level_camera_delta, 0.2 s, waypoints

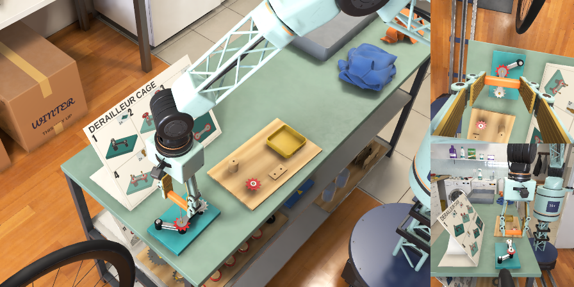R -86 1202 815, 1 100 2, -76 0 65, 78. Camera 1385, 1 77 64, 100 -1 0

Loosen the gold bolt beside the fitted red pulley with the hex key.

R503484503499519501482
